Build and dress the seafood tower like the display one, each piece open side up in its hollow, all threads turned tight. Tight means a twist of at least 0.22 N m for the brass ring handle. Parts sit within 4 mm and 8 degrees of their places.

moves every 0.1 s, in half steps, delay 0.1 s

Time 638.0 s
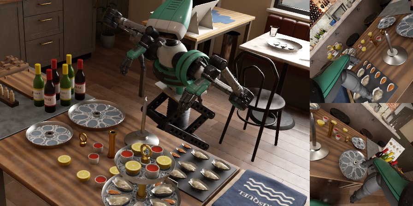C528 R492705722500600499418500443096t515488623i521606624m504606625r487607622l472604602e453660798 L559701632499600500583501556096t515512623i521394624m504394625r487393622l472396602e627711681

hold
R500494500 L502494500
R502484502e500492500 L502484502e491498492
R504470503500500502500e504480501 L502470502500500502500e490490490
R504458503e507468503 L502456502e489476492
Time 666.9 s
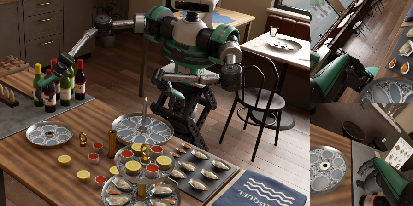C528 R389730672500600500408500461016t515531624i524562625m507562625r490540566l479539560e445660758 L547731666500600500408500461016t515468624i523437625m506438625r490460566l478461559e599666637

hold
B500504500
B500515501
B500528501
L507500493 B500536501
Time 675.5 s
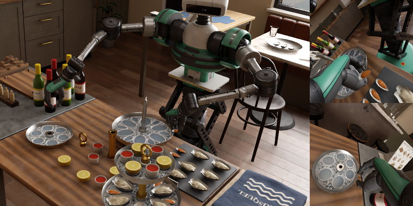C528 R402730662500600500408500460016t515531624i524562625m507562625r490540566l479539560e457659748 L545735636500600500562500422024t515473625i524435626m507435625r490459561l479461556e635665630

L464498485500442500500
L462498485498440500500
L460498484498440500500
L460498484500442502500e493486497
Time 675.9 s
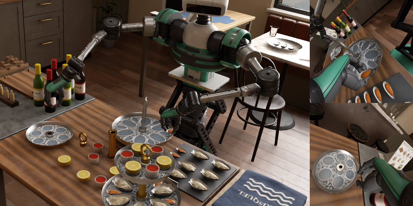C528 R402730662500600500408500460016t515531624i524562625m507562625r490540566l479539560e457660748 L538735633501600500587499451024t515473625i524435626m507435625r490459561l479461556e636665630

L460500484500442502500e487480493
L461498482498440500500e483482493
L460500484498440500500
L458498484500442500500
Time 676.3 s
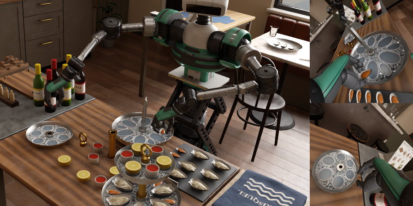C528 R402731662500600500408500460016t515531624i524562625m507562625r490540566l479539560e457660748 L529735629500600500600500492024t515473625i524435626m507435625r490459561l479461556e632661629

L462502485500442500500
L464508485498444500500
L472518488498456500500
L483532493500474500500
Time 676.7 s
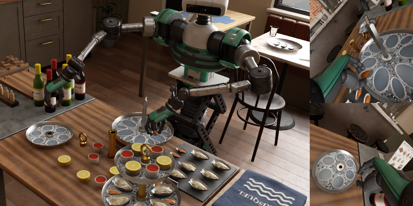C528 R402730662500600500408500460016t515531624i524562625m507562625r490540566l479539560e457660748 L521736626500600501595500532024t515473625i524435626m507435625r490459561l479461556e625664628

L495532495500488500500
hold
hold
hold
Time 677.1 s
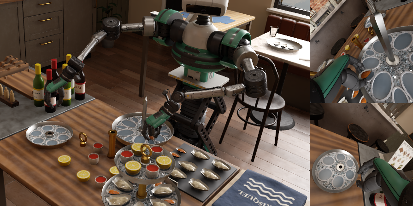C528 R402730662500600500408500460016t515531624i524562625m507562625r490540566l479539560e457660748 L520740625500600501592500540024t515473625i524435626m507435625r490459561l479461556e623666628

L500500502
hold
L500500500
hold
hold
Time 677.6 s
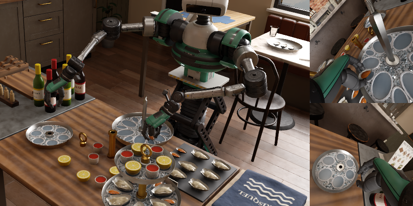C528 R402730662500600500408500460016t515531624i524562625m507562625r490540566l479539560e457660748 L520741625500600501592500540024t515473625i524435626m507435625r490459561l479461556e623667628

L502504500
L502512498500502502500
L502518498
L500520498
L500518500
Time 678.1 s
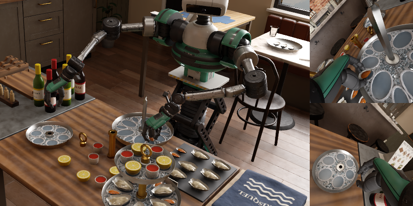C528 R402730662500600500408500460016t515531624i524562625m507562625r490540566l479539560e457660748 L520743625499600501592500539024t515473625i524435626m507435625r490459561l479461556e623668628

L500512500
L500506500
hold
hold
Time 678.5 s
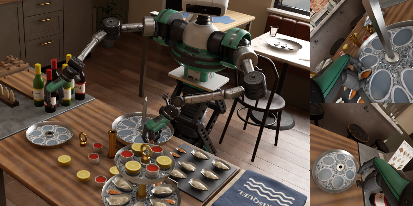C528 R402730662500600500408500460016t515531624i524562625m507562625r490540566l479539560e457660748 L520746625499600501592500539024t515473625i524435626m507435625r490459561l479461556e623669628

hold
L500498500t501497500i500502500m500501500
Lt500501500i500501500m500501500
L500496500i500499500m500499500
Lt500501500i500498500m500498500
L500484500t500502500i500497500m500497500
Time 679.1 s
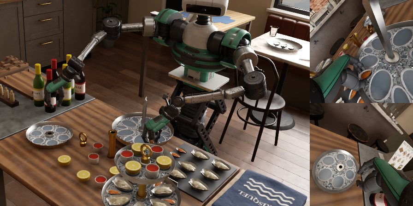C528 R402730662500600500408500460016t515531624i524562625m507562625r490540566l479539560e457660748 L520745625499600501592500539027t515475625i524433626m507433626r490459561l479461556e623669628

L502472500t500503500i500496500m500497500
L500468500t500501500m500497500r500500502l500500502e507478497
L500472502
L500482500r500500502
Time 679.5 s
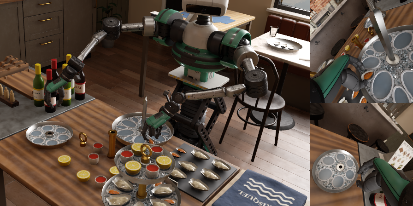C528 R402730662500600500408500460016t515531624i524562625m507562625r490540566l479539560e457660748 L520739625499600501592501539032t515477625i524430626m507430626r490459563l479461557e624666628

L502494500r500500502l500500502
hold
Lr500500502
Li499500500
Li499500500
Li500500499
hold
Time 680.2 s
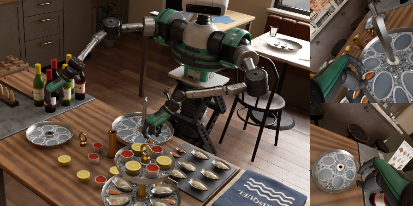C528 R402730662500600500408500460016t515531624i524562625m507562625r490540566l479539560e457660748 L520739625499600501592500539032t515477625i524430625m507430626r490459566l479461559e624665628

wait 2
L507484487498492500500t500501499i500499500m500499499
L516470470498484502500t500501500m500499500
L530466449497474504500
L541476433497466504500
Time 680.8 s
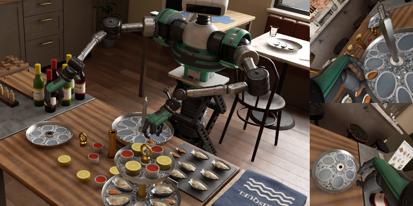C528 R402731662500600500408500460016t515531624i524562625m507562625r490540566l479539560e457660748 L522735620499600499589502546033t515477624i524429625m507429625r490459566l479461559e628664628

L544510429497460504500
L539548436497456504500
L527574452498460502500e493530503
L516580468498468502500e481532503
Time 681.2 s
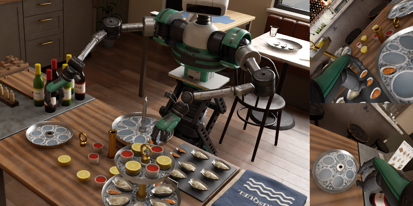C528 R402730662500600500408500460016t515531624i524562625m507562625r490540566l479539560e457660748 L531740606496600497571505570034t515478625i524429625m507429626r490459566l479461559e631668629

L509568485496482501500
L505550497498492500500
L502526500
L500508500
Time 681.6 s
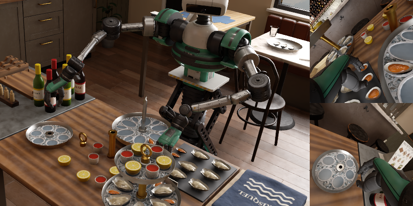C528 R402730662500600500408500460016t515531624i524562625m507562625r490540566l479539560e457660748 L533753603497600496562505578034t515478625i524429625m507429626r490459566l479461559e628673630

hold
hold
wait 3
L500506500
L500516502500500502500
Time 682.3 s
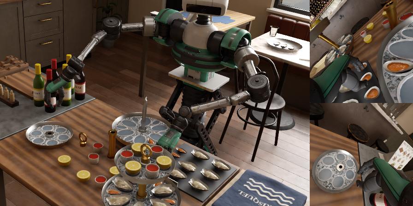C528 R402730662500600500408500460016t515531624i524562625m507562625r490540566l479539560e457660748 L533753603497600496562506578034t515478625i524429625m507429626r490459566l479461559e628673630

L500524502
L502526500
L502522500
L500516500
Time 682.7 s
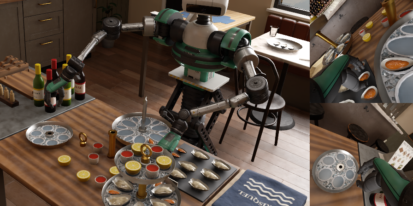C528 R402730662500600500408500460016t515531624i524562625m507562625r490540566l479539560e457660748 L533758603496600496562506578034t515478625i524429625m507429626r490459566l479461559e627676631

L500508500
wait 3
L500502500t501500499
hold
hold
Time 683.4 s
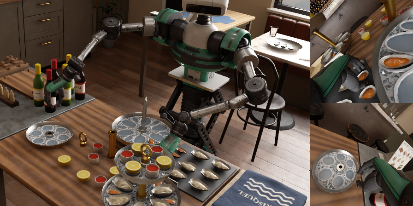C528 R402730662500600500408500460016t515531624i524562625m507562625r490540566l479539560e457660748 L533760603496600496562506578034t515478624i524429625m507429626r490459566l479461559e627676631

Lt501500500
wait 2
Lt501496501i500504500m500506500
hold
L500500500i500505500m500506499
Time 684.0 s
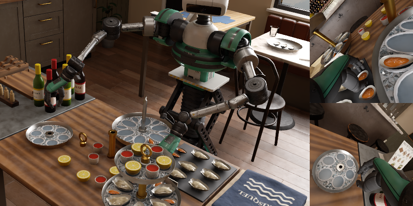C528 R402730662500600500408500460016t515531624i524562625m507562625r490540566l479539560e457660748 L533760603496600496562506578028t515476625i524433625m507434626r490459566l479461559e627676631

Lt501494500i500505500m500506500
Lt500493499i500505500m500505500
Lt500498499i500505500m499500500
Lt500497499i500501500m500502499
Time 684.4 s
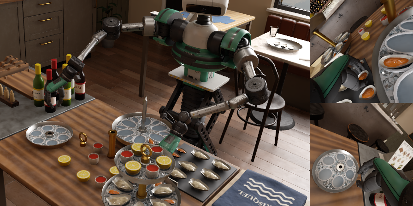C528 R402730662500600500408500460016t515531624i524562625m507562625r490540566l479539560e457660748 L532760603496600496562506578023t515475625i524437626m507437626r490459566l479461559e627676631

Lt501493498i499501499m500504498r500500499l500500499
Lr500500497l500500498
Ll500500497
Lt500494499i500502499r500500497
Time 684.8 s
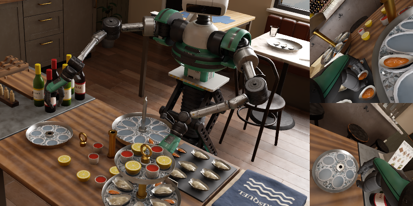C528 R402730662500600500408500460016t515531624i524562625m507562625r490540566l479539560e457660748 L533760603496600496562506578022t515474624i524436625m507437625r491460563l479461557e627676631

hold
hold
L500478500
L493456503500498500500r499499499l500499499e503476493
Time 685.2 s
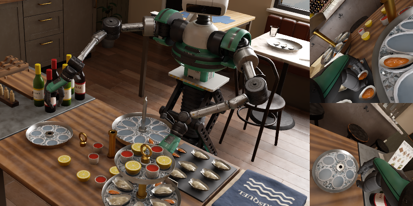C528 R402730662500600500408500460016t515531624i524562625m507562625r490540566l479539560e457660748 L533758603496600496562506578022t515474624i524436625m507437625r491460562l478461556e627676631

L477434506502490498500
L459424512505482497500
L442416517505476497500
L434422524505474495500
